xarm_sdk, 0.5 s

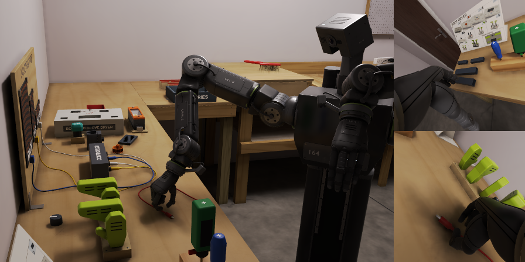R 403 -444 19, 0 0 -100, 93 -36 0, 7, tips 15 25 90, 15 53 92, 5 37 62, -8 34 55, -18 33 50. L 542 52 303, 0 0 -100, -100 0 0, 81, tips 13 10 103, 18 -89 104, 3 -90 105, -11 -90 102, -24 -88 86. Base. Camera 1342 124 628, -85 -42 -31, -45 89 3
right.set_servo_cartesian([403.2, -444.4, 18.6, -179.9, -0.1, 69.0])
right.set_gripper_position(72)
right.move_thumb(14.8, 25.5, 90.2)
right.move_index(14.6, 53.1, 92.0)
right.move_middle(5.3, 36.6, 61.8)
right.move_ring(-8.5, 33.6, 55.2)
right.move_little(-18.3, 32.8, 50.1)
left.set_servo_cartesian([542.2, 51.6, 302.5, 179.9, 0.1, -89.9])
left.set_gripper_position(850)
left.move_thumb(12.6, 10.3, 103.3)
left.move_index(17.7, -89.1, 104.2)
left.move_middle(3.3, -89.6, 105.2)
left.move_ring(-10.5, -90.1, 102.1)
left.move_little(-23.6, -87.9, 85.7)
base.move(0.0, 0.0, 0.0)

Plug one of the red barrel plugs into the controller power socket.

right.set_servo_cartesian([404.0, -444.3, -1.6, -180.1, 0.0, 68.9])
right.set_gripper_position(74)
right.move_thumb(15.1, 25.4, 90.7)
right.move_index(14.9, 53.5, 92.0)
right.move_middle(5.3, 35.9, 61.3)
right.move_little(-18.0, 33.1, 49.4)
left.set_servo_cartesian([541.9, 51.6, 302.6, 179.8, 0.2, -89.9])
base.move(0.1, -0.1, 0.0)
